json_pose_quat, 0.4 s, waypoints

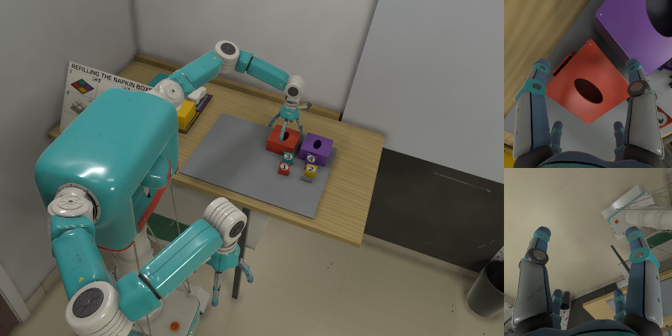R 417 -260 1135, 0 0 -100, -15 99 0, 126, tips 0 -73 124, 73 0 123, 0 73 123, -72 0 123. L 427 606 920, 0 0 -100, 99 -11 0, 126, tips 0 73 124, 72 0 123, 0 -72 123, -73 0 123. Base. Camera 552 -772 2023, -13 70 -70, 96 27 9
{"right": {"position": [0.417, -0.260, 1.135], "rotation": [0.001, 0.075, -0.997, 0.000], "gripper": 0.126, "thumb": [0.000, -0.073, 0.124], "index": [0.073, 0.000, 0.123], "middle": [0.000, 0.073, 0.123], "ring": [-0.072, 0.000, 0.123]}, "left": {"position": [0.427, 0.606, 0.920], "rotation": [0.001, 0.745, 0.667, -0.001], "gripper": 0.126, "thumb": [0.000, 0.073, 0.124], "index": [0.072, 0.000, 0.123], "middle": [0.000, -0.072, 0.123], "ring": [-0.073, 0.000, 0.123]}, "base": [0.000, 0.000, 0.000]}

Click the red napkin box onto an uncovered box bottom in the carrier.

{"right": {"thumb": [0.000, -0.072, 0.124], "index": [0.072, 0.000, 0.123], "middle": [0.000, 0.072, 0.124]}, "left": {"position": [0.426, 0.608, 0.878], "rotation": [-0.002, 0.750, 0.661, -0.001], "thumb": [0.000, 0.072, 0.124], "ring": [-0.072, 0.000, 0.123]}}
